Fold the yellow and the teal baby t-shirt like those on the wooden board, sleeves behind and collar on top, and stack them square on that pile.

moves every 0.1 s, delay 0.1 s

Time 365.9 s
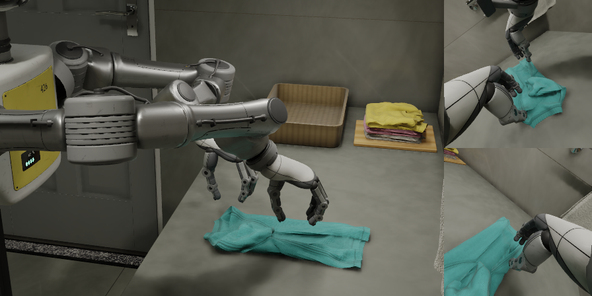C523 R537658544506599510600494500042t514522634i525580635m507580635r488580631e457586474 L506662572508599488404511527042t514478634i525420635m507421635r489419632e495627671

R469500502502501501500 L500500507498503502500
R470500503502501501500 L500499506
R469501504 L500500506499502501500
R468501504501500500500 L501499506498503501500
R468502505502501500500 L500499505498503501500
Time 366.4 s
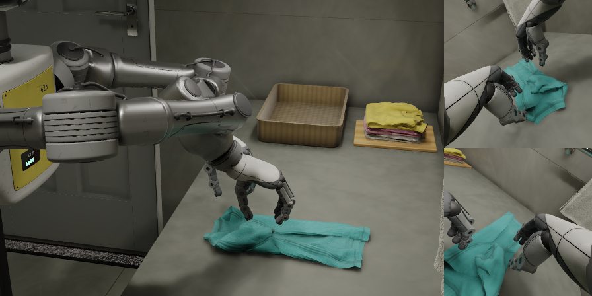C523 R520659546507599513600493499042t514522634i525580635m507580635r488580631e451582467 L507662576504599484406509532042t514478634i525420635m507421635r489419632e491629680

R468503505502501500500 L499500505499503501500
R468504505502501500500 L499501504499503502500
R470505505 L499501503
R475505504501500500500 L499500502499502501500
R480504503 L499500501
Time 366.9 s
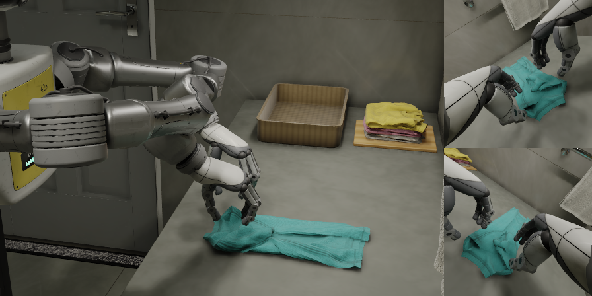C523 R505661548508598516600493497042t514522634i525580635m507580635r488580631e448583464 L506662578501598482407507536042t514478634i525420635m507421635r489419632e489629684

R486503503 L500500501499501500500
R492501502500500501500
hold
hold
hold
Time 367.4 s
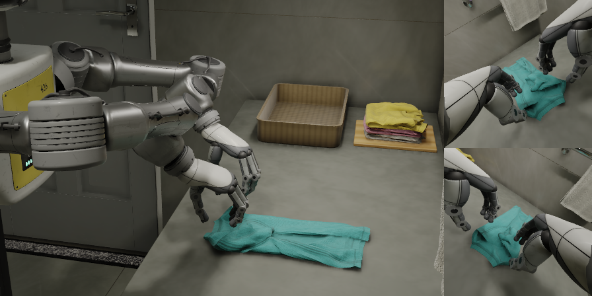C523 R500662549507598517600493497042t514522634i525580635m507580635r488580631e448583463 L507663578500598481407508537042t514478634i525420635m507421635r489419632e488629686

R499502500 L498501500
R499505500 L498504499
R499508501 L499508498
R499511501 L499511498
R500513501 L499513498
R500515500e505508503 L498515498
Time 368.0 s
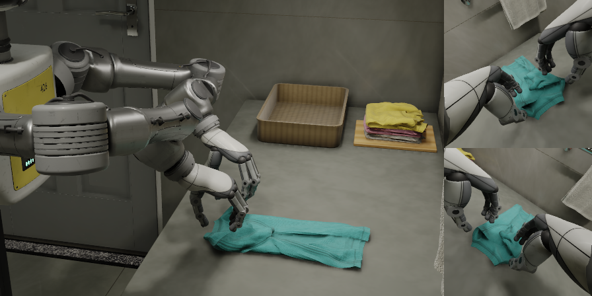C523 R500666550507598517600493497042t514522634i525580635m507580635r488580631e449587464 L506667577500598481408508537042t514478634i525420635m507421635r489419632e488633685

R499516500 L499516499
R499515500 L499515500
R499514500 L499514500
R499512500 L499513500
R499509500 L499509500
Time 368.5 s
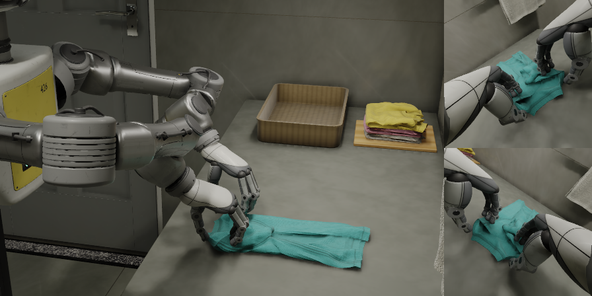C523 R501674550507598517600493497042t514522634i525580635m507580635r488580631e451591464 L506674577500598481407507537042t514478634i525420635m507421635r489419632e486638685

R499506500 L499506500
hold
hold
hold
hold
Lm500499501r500501499
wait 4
R500500500t501504500i500497500m500497500r500497500 L500501500t501496500i500504500m500503500r500502501
R501500500t501505500i500496500m500495500r500495500 L501501500t501495500i500505500m500505500r500504501
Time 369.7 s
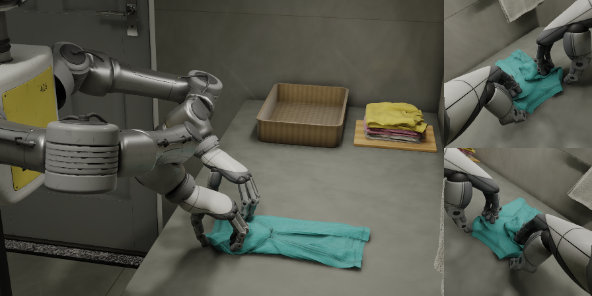C523 R501677550507598517600493497042t514522634i525580635m507580635r488581631e452593465 L506677577501598481408508537042t514478634i525420635m507421635r488420631e486640685

R501500499t501505500i500496500r500495500 L502501500i500505500m500505500
R501500499t501504500i500496500m500496500r500495500 L502501499t501495500i500505500m500505500r500505500e502495500
R502500499t501504500i500496500m500496500r500495500 L502501499t501496500i500505500m500505500r500506500e502496499
R502500500t501504500i500496500m500496500r500495500 L502501500t501496500i500505500m500505500r500506500e500500499
R502500500t501504500i500496500m500496500r500495500 L502501500t501496500i500506500m500505500r500506500
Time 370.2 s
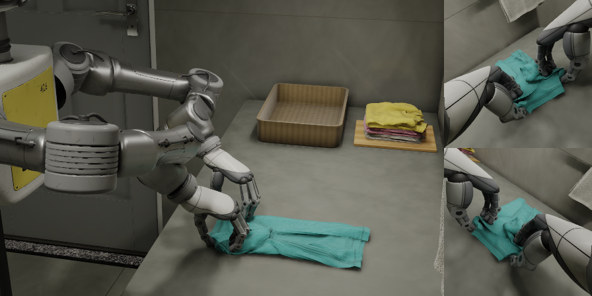C523 R502677549507598517600493497028t515529634i525573635m507573635r489573631e452593465 L508677577501598481408508537027t515471634i525429636m507428635r489428632e486639685

R502500500t501504500i500496500m500496501r500495500 L501501500t501496500i500506500m500504500r500506500
R502500499t501504500i500496500m500496501r500495500 L501501500t501496500i500506500m500504501r500506500
R501500499t501504500i500496500m500496501r500495500 L502501500t501496500i500506500m500504501r500506500
R501501499t501504500i500496500m499495500r500495500 L502501500t501496500i500506500m500504501r500506500
R502501500t501504500i500496500m499495500r500495500 L502501500t501495500i500506500m499505500r500506500
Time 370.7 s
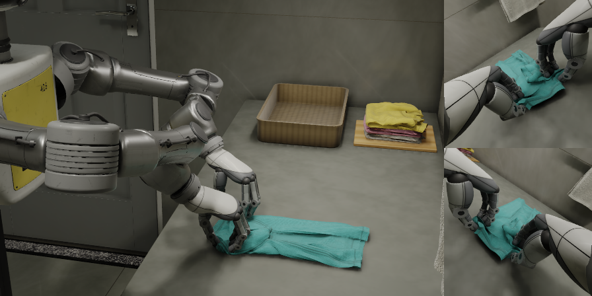C523 R503677549507598517600493497017t516534634i525568635m507567635r489566631e452593465 L509677576501598481408508537015t516467634i525436636m507434635r489436632e486639685

R502501500t501504500i500495500m500495500r500495500 L502501500t501495500i500507500m499505500r500506499
R502501499t501504500i500495500r500495500 L502501500t501495500i500507499m500505500r500506499
R501501499t501504500i500495500m500496500r500495500 L502501500t501495500i499507498m500504500r500506500
R501501499t501504500i500495500m500496501r500494500 Lt501494499i499506498m500505500r500505500
Rt501505500i500495500m500496501r500494500 L501502500t500497499m500505500r500504500
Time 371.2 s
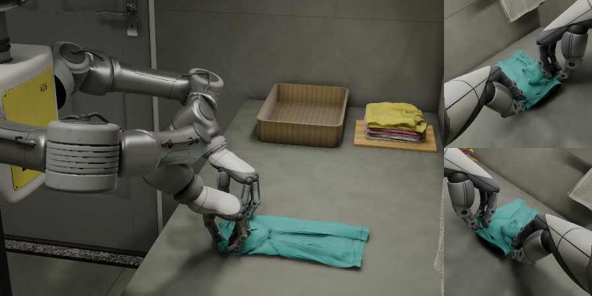C523 R505677549507598517600493497004t517540634i525560635m507560635r489558632e452593465 L511677576501598481408508537004t516463635i525445636m507441635r489445632e486639684

R500501500t501505500i500495500m500496501r500494500 L500502500m500505500
Rt501507499i500494499m499500500 Lt501489497m500501499
Rt501503499i499493499 Lt503476492i497510496m499504497
Rt502516495i498492497m500495498 Lt504465485i495516492m499507495
Rt503528489i496487494m500491497 Lt505464484i495518491m499509496
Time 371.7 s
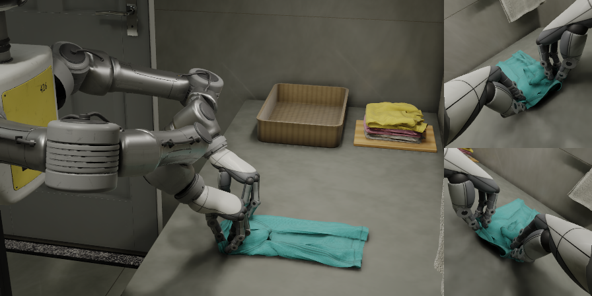C523 R505677549507598517600493497001t517540636i526555636m506559635r488552632e452593465 L511677576501598481408508537001t517461635i526445636m506442635r489448632e486639684

Rt505537482i495482491m499489495 Lt504465484
Rt505537482m499489495 Lt504466484i493517492
Rt505536483 Lt504466484i494519491
Rt505536483 Lt504466484i495520491
Rt505536483 Lt504466484
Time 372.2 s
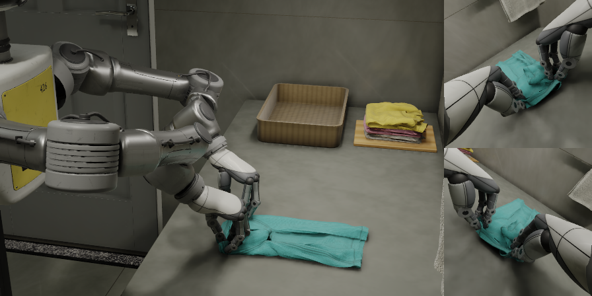C523 R505677549507598517600493497000t517542635i525555636m507558635r488551632e452593465 L511677576501598481408508537000t517459635i526444636m506442635r489448631e486639684

Rt505536483 Lt504466484
R499500500t505536483 L500500501t504466484
R499496500t505536483 L500497501500500501500t504466484
R500491500t505536483 L500491500t504466484m500510495
R501486500t505535483 L500485500t504466484
R502481500500500501500t505535483 L501481499501500501500t504466484
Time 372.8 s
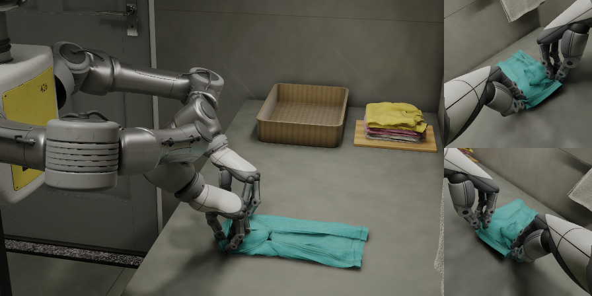C523 R505674549507598517600493497000t517542635i525556636m507558636r489551632e451591465 L511675576500598481407507537000t517459635i527445636m507442635r489448631e487636684

R502479499t505535483 L503479499t504466484
R505477498501500501500t505535483 L505478499t504466484
R506478498501500502500t505535483 L506478498500500501500t504466484
R509478499500500502500t505535483 L508478497501500502500t504466484e507480495
R511480498500500502500t505535483 L511479498501500502500t504466484e506479497
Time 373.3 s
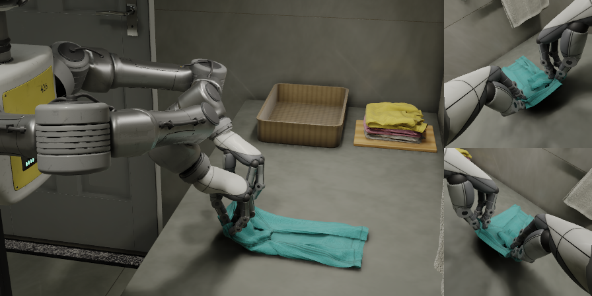C523 R508664548505598518600496497000t517542635i525555636m507558636r489551632e449585464 L513665575498598482407505537000t517459634i527445636m507442635r489448631e489630683

R513481497t505535483 L513480498501500502500t504466484
R514482497500500502500t505535483 L514482497t504466484
R515483497500500502500t505535483 L515483496500500502500t504466484
R517484497500500502500t505535483 L517484496501500502500t504466484
R518486496500500502500t505535483e503497505 L518485496501500502500t504466484
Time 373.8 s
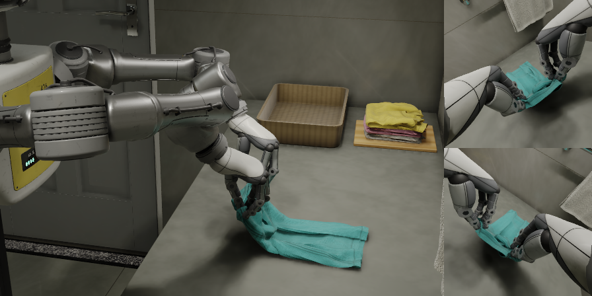C523 R516654547501598517600500497000t517542635i525555636m507558636r489551632e449580465 L522654574494598484407500537000t517459635i527445636m507442635r489448631e493619679

R519489496500500503500t505535483e505499506 L519488496501500502500t504466484
R520491496500500503500t505535483e507503506 L520490496501500502500t504466484
R520493496501500503500t505535483e508505507 L520493496501500503500t504466484
R521495495501500503500t505535483e508506507 L521495496501500503500t504466484
R522496495500500503500t505535483e510510508 L522495495501500503500t504466484
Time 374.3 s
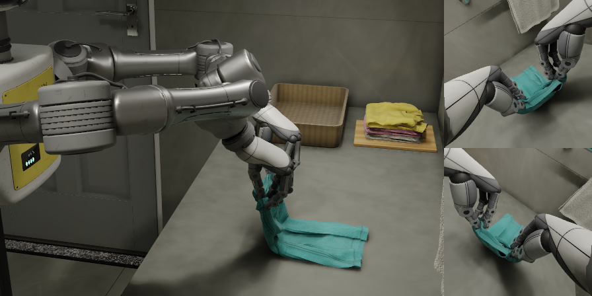C523 R526649545495598518600505497000t517542635i525555636m507558636r489551632e451579468 L531650572489598486407495537000t517459635i527445636m507442635r489448631e495615675

R522497496500500503500t505535483e511511509 L522496495501500503500t504466484
R521499496500500503500t505535483 L521498495501500503500t504466484
R521500496500500502500t505535483 L521500496501499502500t504466484
R520502495500500502500t505535483 L520502496501499502500t504466484
R519505496500501502500t505535483 L519505496501500502500t504466484
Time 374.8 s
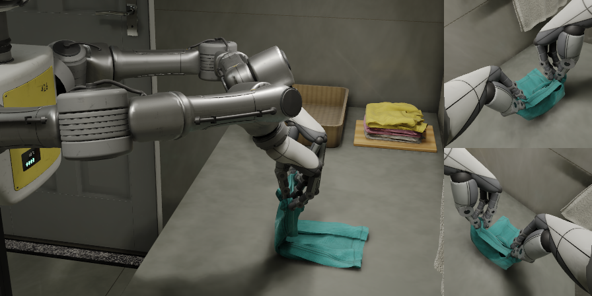C523 R539648542488598518599512498000t517542635i525555636m507558636r489551632e457585474 L545649569482598488408488537000t517459635i527445636m507442635r489448631e498613666

R517506496500501502500t505535483 L517506496501500501500t504466484
R514506497500500501500t505535483 L514505497501500501500t504466484
R509504498t505535483 L509503498t504466484
R505502499500500500500t505535483 L505502499t504466484
R501500500t505535483 Lt504466484
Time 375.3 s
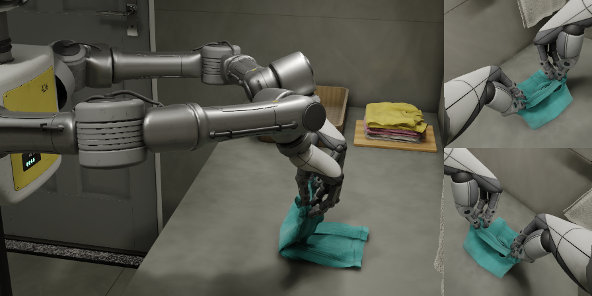C523 R547652540485597518599515497000t517542635i525555636m507558636r489551632e461589477 L552652567479597490408485537000t517459635i527445636m507442635r489448631e499614661

Rt505535483 Lt504466484
Rt505535483 Lt504466484
Rt505535483 Lt504466484
Rt505535483 Lt504466484
Rt505535483 Lt504466484
R499499500t505535483 Lt504466484
Rt505535483 Lt504466484
Rt505535483 Lt504466484
R500500500t505535483 L500500500t504466484
R503501499500500501500t505535483 L503501499500500501500t504466484
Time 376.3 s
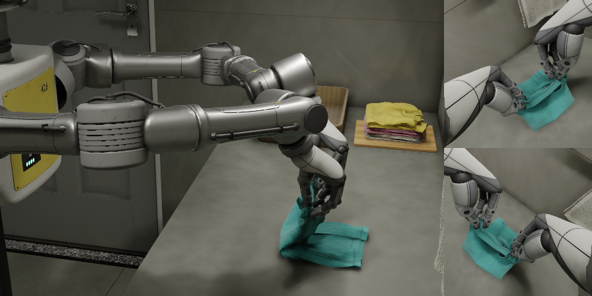C523 R547652540485597518599515497000t517542635i525555636m507558636r489551632e461589478 L553652567480597489408485537000t517459635i527445636m507442635r489448631e499614661

R506504499t505535483 L506504499t504466484
R507506499500499501500t505535483 L508505498500501502500t504466484
R509507498501499502500t505535483 L509507498t504466484
R510508497t505535483 L510508498500500502500t504466484
R510510498501500502500t505535483 L510510498500500502500t504466484
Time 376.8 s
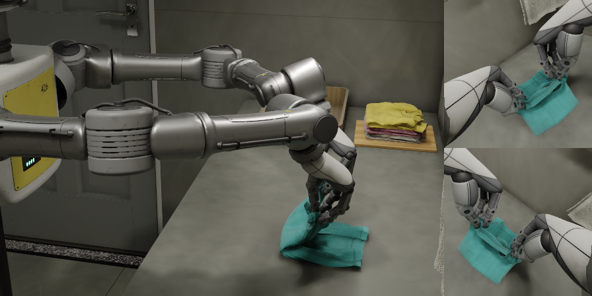C523 R551655539482597519598518498000t517542635i525555636m507558636r489551632e463593480 L557655566477597490409482538000t517459635i527445636m507442635r489448631e500615658

R510510498t505535483 L509510498500501502500t504466484
R509511498500499502500t505535483 L509510498t504466484
R508511498t505535483 L508511498501500501500t504466484
R507512499501500501500t505535483 L508512499501500502500t504466484
R507512498501500501500t505535483 L507512499t504466484
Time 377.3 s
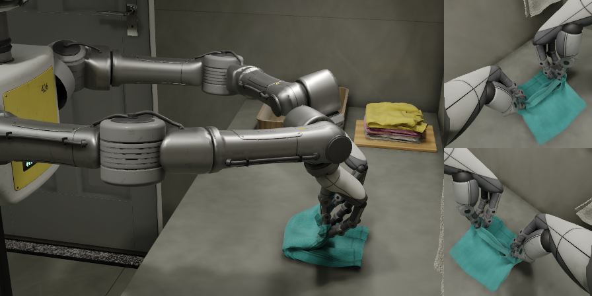C523 R557662538478596520597522499000t517542635i525555636m507558636r489551632e467600486 L563662565472596491410478538000t517459635i527445636m507442635r489448631e500617651

R506513499500500502500t505535483 L506512498500500501500t504466484
R504513499500500502500t505535483 L505513499500500502500t504466484
R503512499t505535483 L503513499t504466484e501503489
R502511499501500500500t505535483 L502511500500501501500t504466484
R500509500t505535483 L501507500t504466484
